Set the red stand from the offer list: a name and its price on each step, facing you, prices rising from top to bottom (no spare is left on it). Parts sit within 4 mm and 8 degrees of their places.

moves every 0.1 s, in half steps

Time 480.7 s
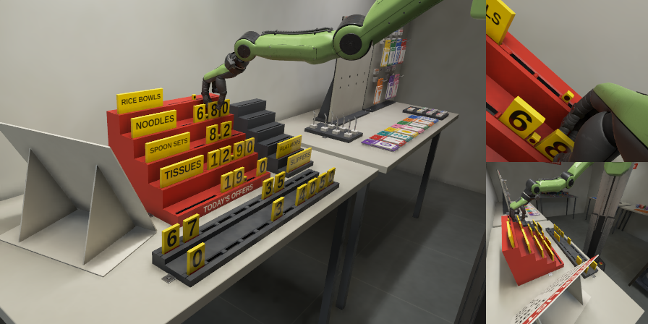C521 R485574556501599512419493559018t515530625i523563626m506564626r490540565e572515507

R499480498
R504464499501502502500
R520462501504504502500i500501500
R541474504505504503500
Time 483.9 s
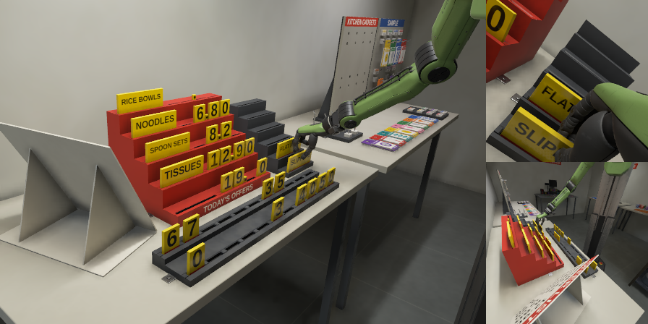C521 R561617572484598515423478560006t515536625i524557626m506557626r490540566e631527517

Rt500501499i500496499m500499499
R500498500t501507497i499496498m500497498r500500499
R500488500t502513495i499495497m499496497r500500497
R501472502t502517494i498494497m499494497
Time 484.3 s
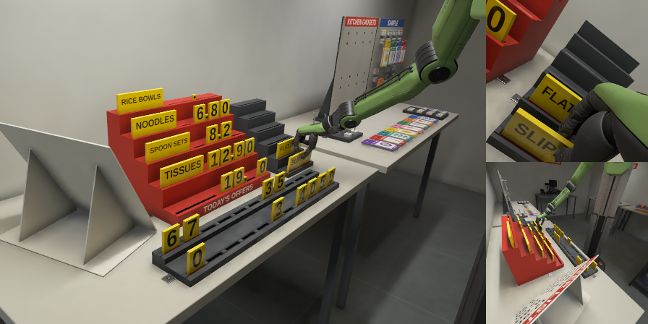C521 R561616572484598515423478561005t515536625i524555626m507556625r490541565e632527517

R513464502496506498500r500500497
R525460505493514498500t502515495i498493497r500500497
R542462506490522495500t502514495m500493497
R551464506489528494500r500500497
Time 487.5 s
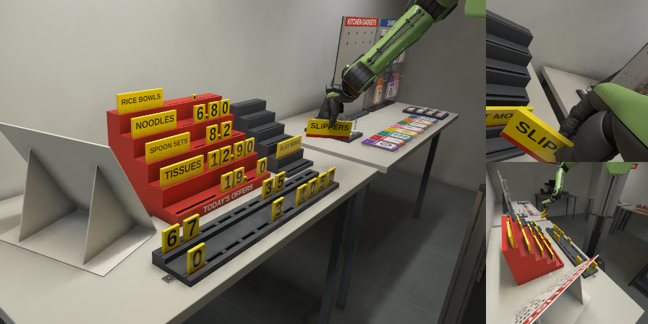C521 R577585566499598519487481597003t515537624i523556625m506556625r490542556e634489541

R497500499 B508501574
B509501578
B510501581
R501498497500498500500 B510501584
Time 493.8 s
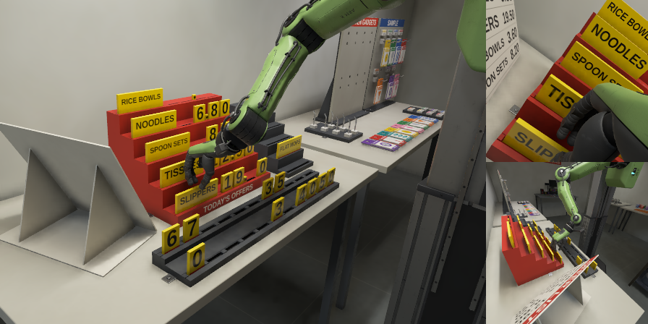C521 R480606482487599510422484561017t514531624i523562625m506563625r490542560e541513503

R497478429500500502500r500498506
R496488408497502497500r500499504
R495496398495502495500r500500503
R493498395494504492500
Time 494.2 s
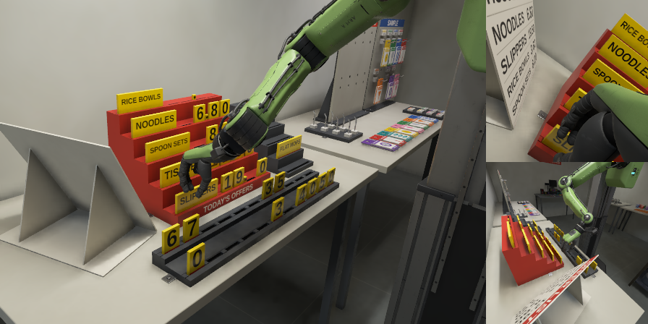C521 R479604462489599508423487562018t515530624i524563626m506563625r490540565e543523498

R487498396494504490500
R478496400495502488500
R468496405495500488500
R466496415495500488500
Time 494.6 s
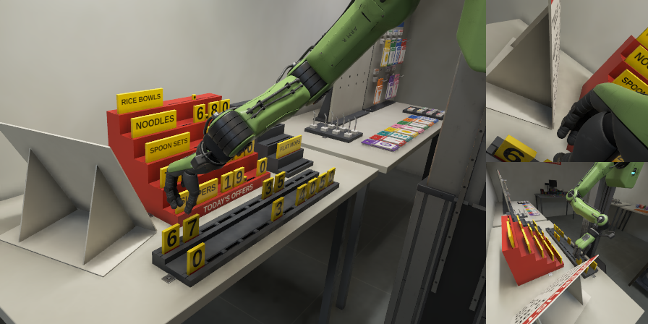C521 R474603442498600504423495564018t515530624i524563626m506563625r490540566e543539482

R469496434496500491500
R479496453498500493500
R489498477
hold
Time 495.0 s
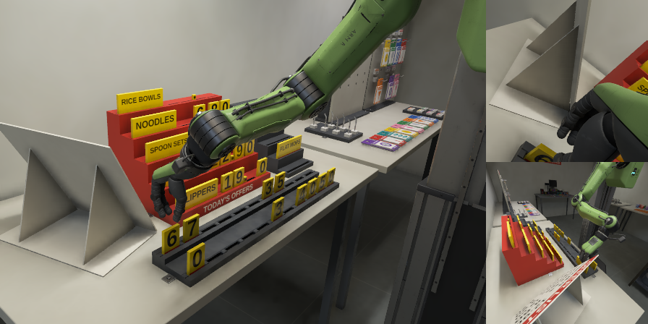C521 R470603433502600503423500564018t515530624i524563626m506563625r490540566e539545470

R500500500500500500500
hold
hold
R500522500496498501500
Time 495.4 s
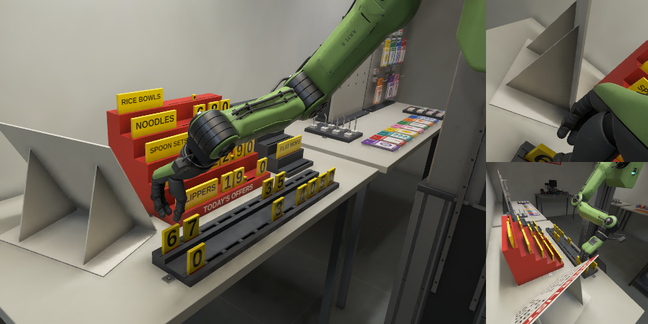C521 R470603433502600502423500564018t515530624i524563626m506563625r490540566e539545470

R501542502491496502500t500504500i500495500m500495500
R501550502492494500500
R500544502494492499500t500504500i500494500m500495500
R500528500t500504500i500494500m500494500
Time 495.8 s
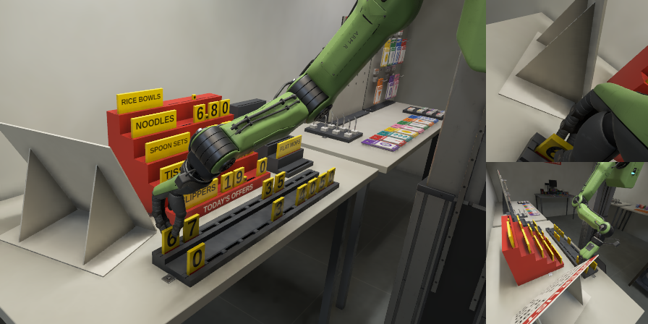C521 R470613433503600497420504560009t515534624i524558626m506558626r490540566e542546470

Rt500504500i500494500m500495500
Rt500504500i500494500m500494500
R500496500t500502499i500498499m500499499
R500482500502504500500t501509497i499496498m500497498r500500499
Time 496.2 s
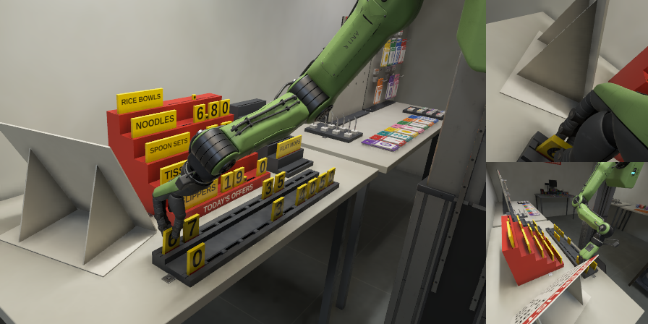C521 R470613433503600497420504560005t515534625i524555626m506555626r490540566e542546470

R499466496503504503500t501515495i498494497m499495497r500500497
R496458476501498502500t502515495m499494497
R493458455500488500500t502515495i498492497m499493496r500500497
R487456431499480498500t502514495m500492496r500500497
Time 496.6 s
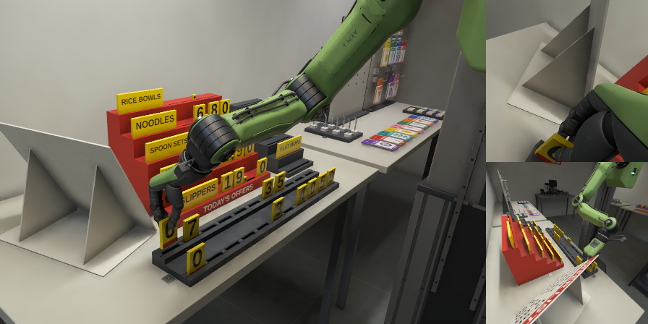C521 R469604427502600498418503557003t515537624i524555626m506555625r490540562e540546469

R482452415497472495500
R482452407497470495500m500493497r500500497
R483452405497468497500
R485452405497468497500r500501497
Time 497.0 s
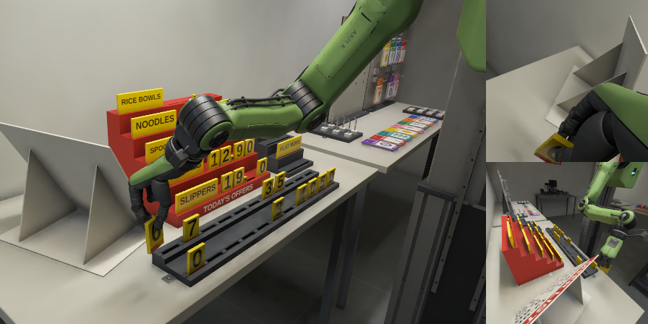C521 R465594408506600497407506537003t515537624i524555626m507555625r490540559e536549457

R485452405497468497500
R485452405496468499500
R485452405496468499500r500501498
R485452405496470499500
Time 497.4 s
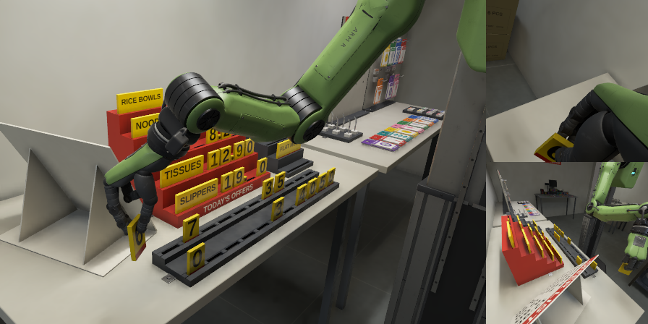C521 R463585390508600496402508517003t515537624i524555626m507555625r490541557e532550442

R485452405496470499500
R487450406496468499500
R487450406498468500500
R487452406498468501500
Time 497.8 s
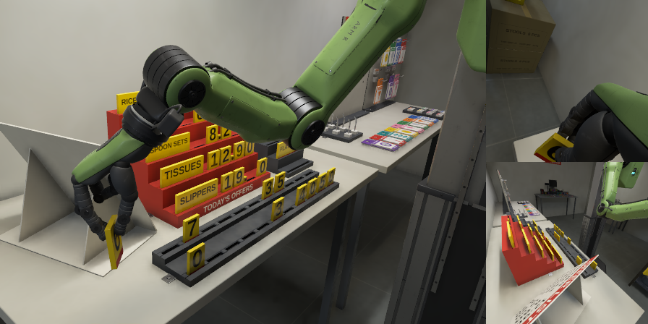C521 R459573368509600497401509491003t515537624i524555626m507555625r490542556e528547425

R487450406498470501500
R489450406498470501500
R489448406500468502500
R490450407500468502500
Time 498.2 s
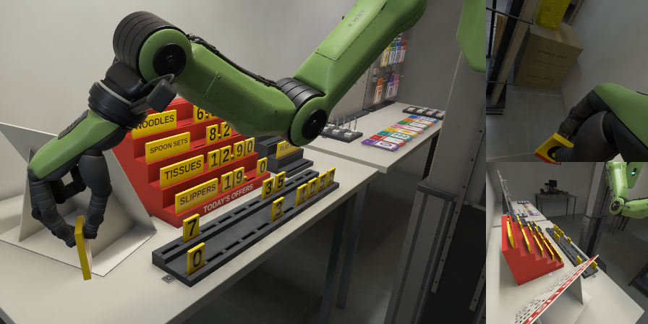C521 R456562348509600498405508469003t515537624i524555626m507555625r490542556e524540408

R490448407500470502500
R492448407499470504500
R492446407499470504500
R496448410500470506500
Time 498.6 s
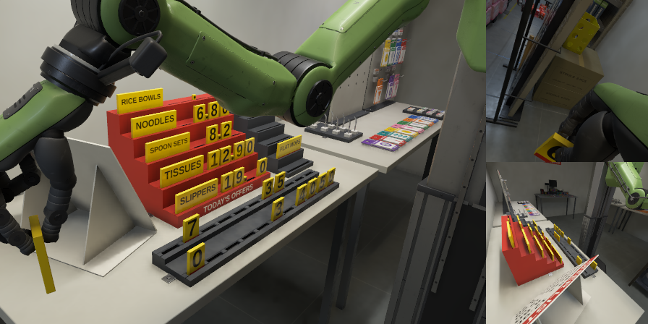C521 R455551329507600500414506449003t515537624i524555626m507555625r490542556e521527393

R496452417500472506500
R498462435501478504500
R499472454501484504500
R502484476
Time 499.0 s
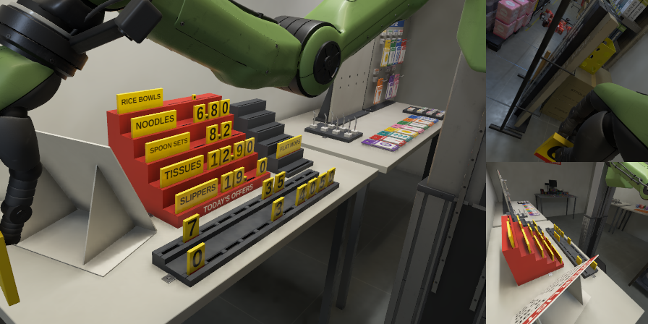C521 R454544316503600502423504436003t515537624i524555626m507555625r490542556e519515383

hold
hold
hold
hold
B500500496
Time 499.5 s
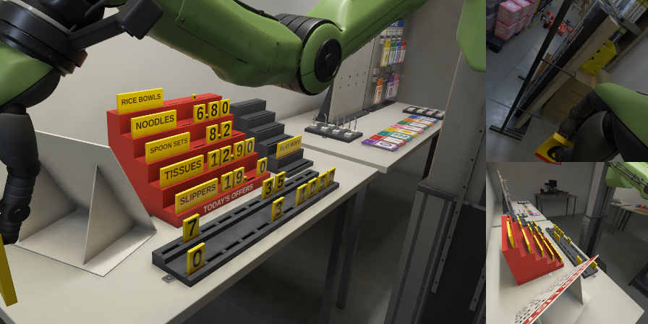C521 R454544316503600502423504436003t515537624i524555626m507555625r490542556e519514382

R500500500500500500500 B501500490
B501500482
B501500474
R498500502 B502500466
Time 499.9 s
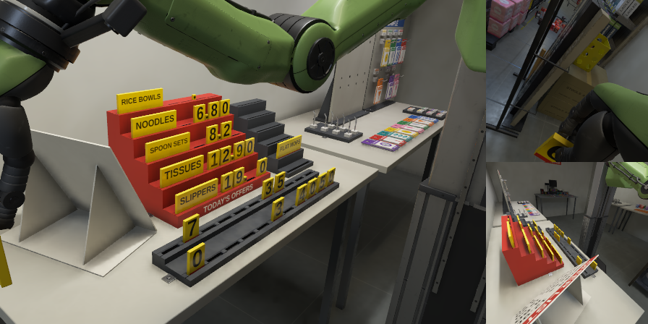C521 R449544323503600502420504440003t515537624i524555626m507555625r490542556e518514387

B503500459
R500500502 B503500453
R500500502 B503500447
B503500442
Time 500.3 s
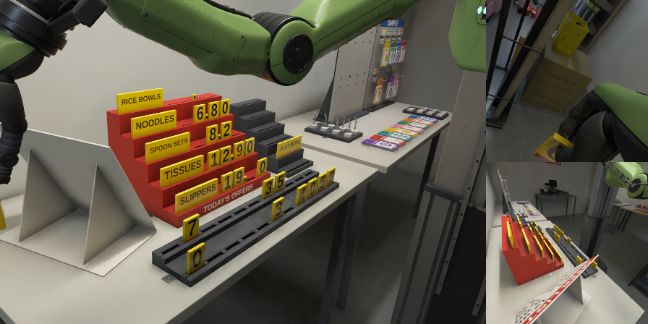C521 R437544347503600502413504451003t515537624i524555626m507555625r490542556e513514400

B504500436
B504500431
B504500427
R500500502 B504500423
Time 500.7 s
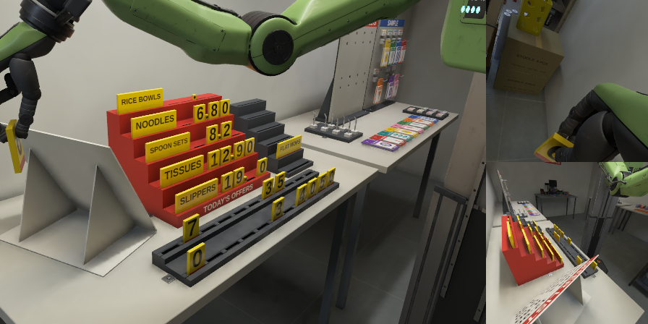C521 R425544383504600501405504470003t515537624i524555626m507555625r490542556e511514420

B505500420
B505500417
R500500500500500500500 B505500415
B505499414
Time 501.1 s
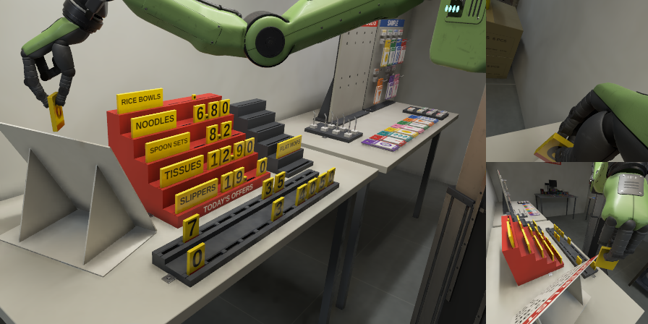C521 R421544424504600500401504490003t515537624i524555626m507555625r490542556e513514445

B505499414
B505499414
B505499414
B505499416
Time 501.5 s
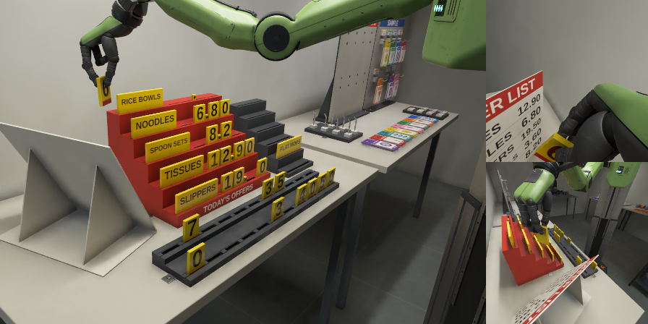C521 R429544478504600499402504519003t515537624i524555626m507555625r490542556e521514470

B505499419
B504499422
B504499426
B504499430
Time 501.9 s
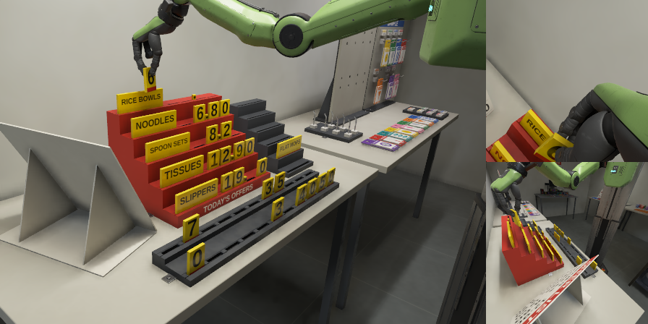C521 R446544519503600498409504541003t515537624i524555626m507555625r490542556e534514490

B504499435
B503500439
B503500445
B503500451
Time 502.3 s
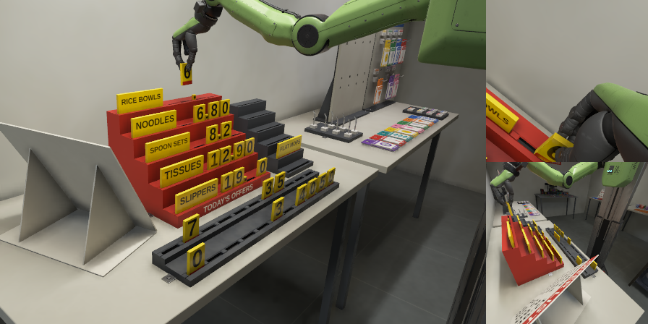C521 R466544548503600497418504557003t515537624i524555626m507555625r490542556e548514503

R499498497 B503500458
B502500465
R498500499 B501500472
B501500479
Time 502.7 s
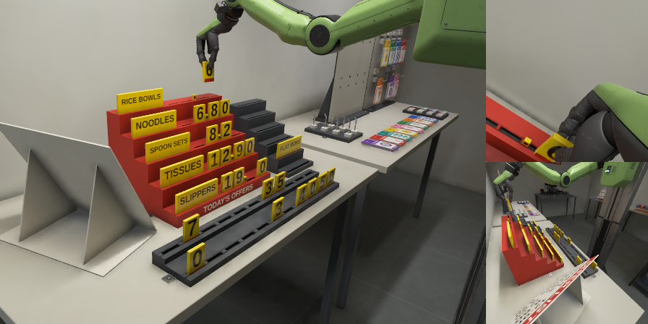C521 R480544563503600497424504565003t515537624i524555626m507555625r490542556e556514509

B501500487
R498498499 B500500494
R496500498
hold
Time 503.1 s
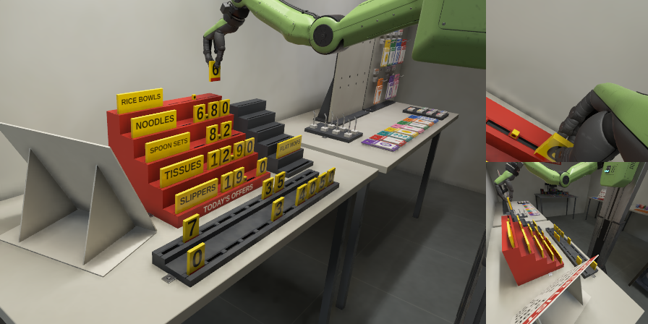C521 R484544566502600497426504567003t515537624i524555626m507555625r490542556e558514511

hold
hold
hold
R487512499501498503500
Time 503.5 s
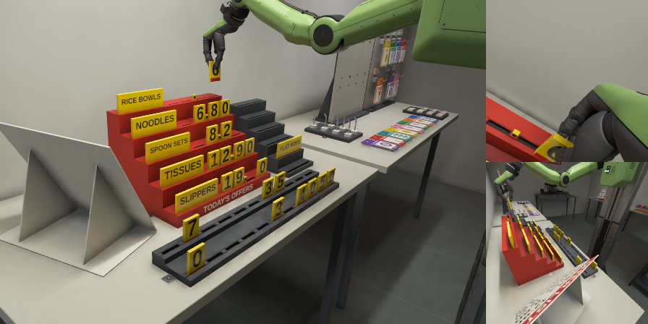C521 R484544566502600497426504567003t515537624i524555626m507555625r490542556e558514511

R475526498502496505500
R463538496504494506500
R458546496505494509500
R467544495504496506500
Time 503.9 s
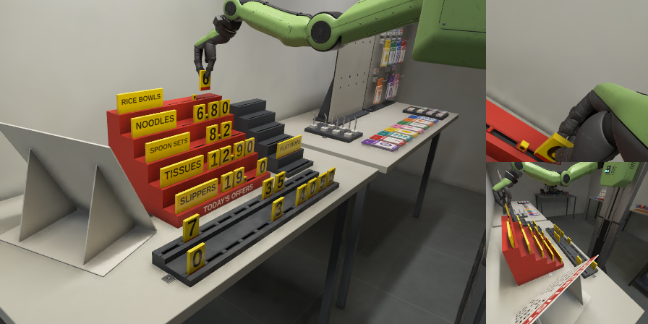C521 R476553565498600500423498564003t515537624i524555626m507555625r490542556e556512509

R482534497503498503500
R494522500
R498518499
R500514500
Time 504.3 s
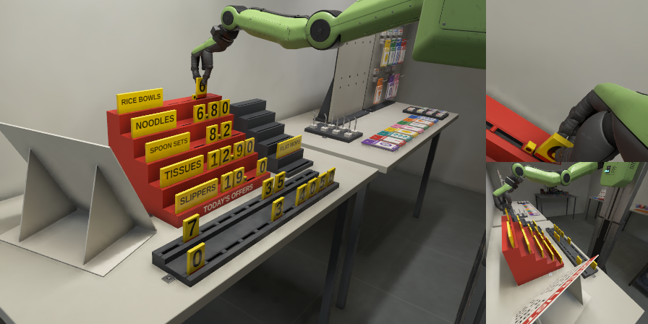C521 R474558565497600500423497564003t515537624i524555626m507555625r490542556e556511509

R500512500
R500516500500500500500
R500518500
R500512500
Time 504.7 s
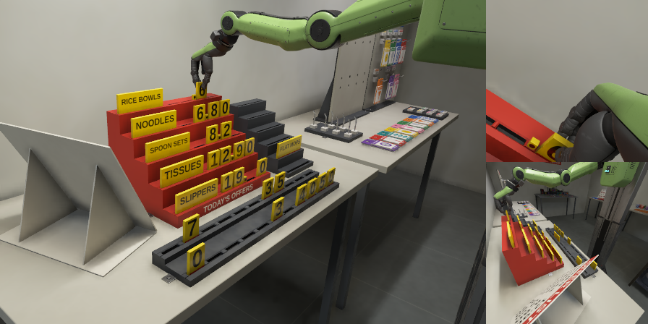C521 R474561565497600500423497564003t515537624i524555626m507555625r490542556e556511509

hold
hold
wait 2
Rt503513496m499492496r500501500
hold
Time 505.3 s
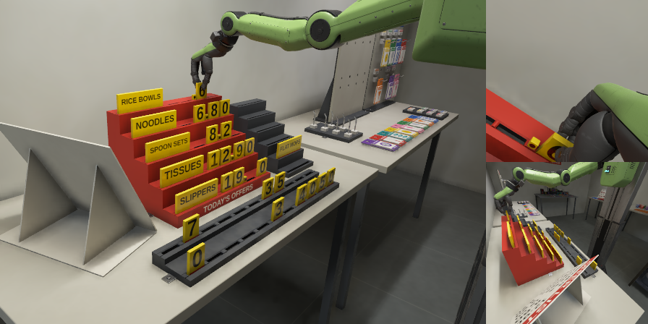C521 R474561565496600500423497564003t515537624i524555626m506555625r490543556e555511509

hold
Rt501507498i499496499m500496498
Rt499500500i500501500m501500500r500499500
R502500501t500499500i500502500m500502500
Rt500498500i500503500m500503500
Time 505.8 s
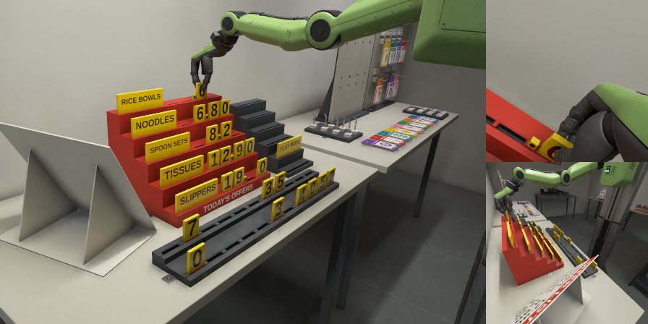C521 R474561565497600500423497564007t515535624i524557626m507556626r490542556e556511509

Rt500497500i500504500m500504500
Rt500494500i500507500m500507500r500499502
Rt500496500r500499505
Rt500498500r500499508
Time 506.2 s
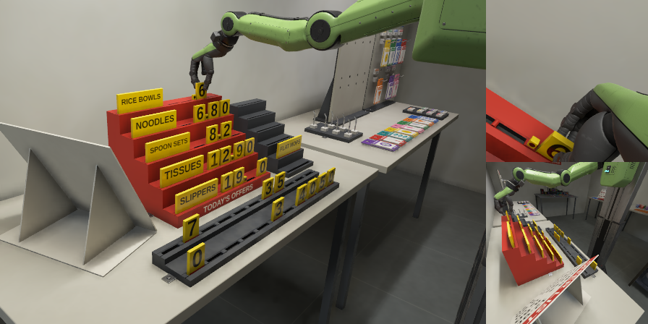C521 R474561565497600500423497564018t515530624i524563626m507563625r490541559e556512509

Ri500501500
Rr500499505
hold
R500498500r500500502
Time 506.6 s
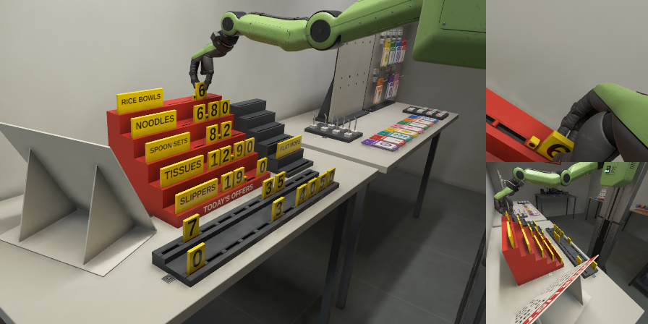C521 R474561565497600500423497564018t515530624i524564626m507564626r490540565e556512509

R500486500r500500501
R500468500
R507460494
R522462488501500498500
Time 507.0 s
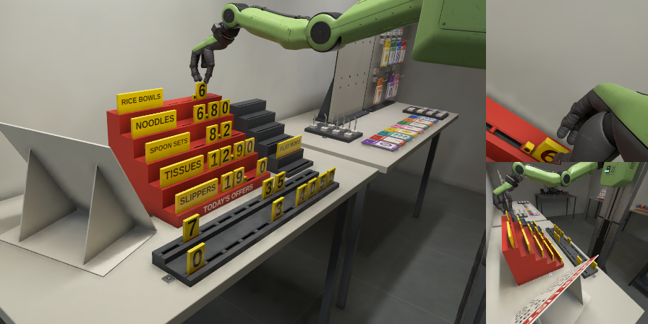C521 R475555565497600501423497564018t515530624i524564626m507564626r490540566e556513509

R542484476
R562510465502500496500
R574536457
R579550454502500496500
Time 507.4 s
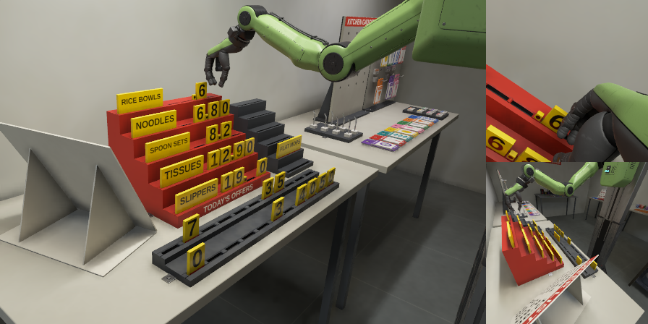C521 R489558557498600502423497564018t515530624i524564626m507564626r490540566e565529504

R581558451
R581562451501500498500
R581562451501500498500
R581560451502500496500
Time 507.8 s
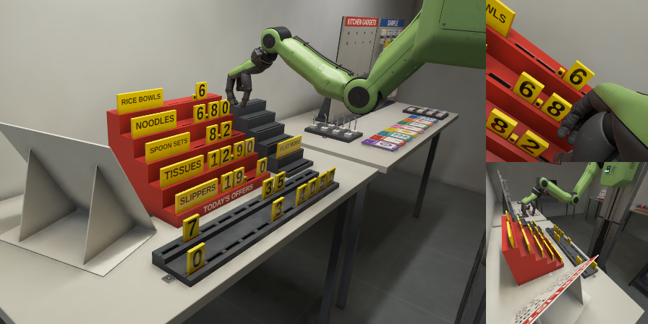C521 R504569548500600503423498564018t515530624i524564626m507564626r490540566e581546495

R582560452
R582560452502500496500
R583558450
R583556450501500498500
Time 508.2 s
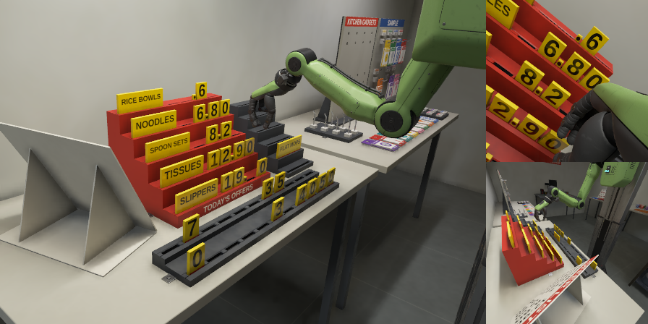C521 R524583537502600505423498564018t515530624i524564626m507564626r490540566e599557484

R583556450501500498500
R583556450
R583556450500500496500
R583554450500498496500
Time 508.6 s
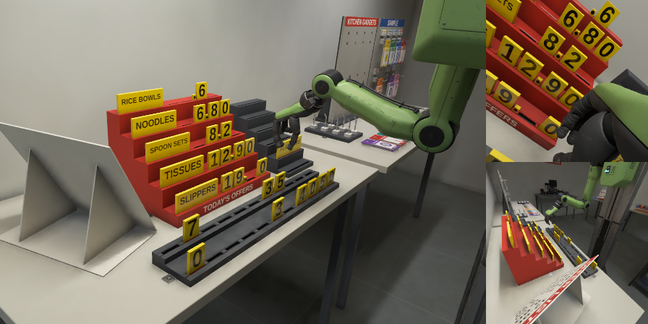C521 R542595526503600505423499564018t515530624i524564626m507564626r490540566e619561474

R581552449
R581550451499498497500
R569542457
R554532468499500497500
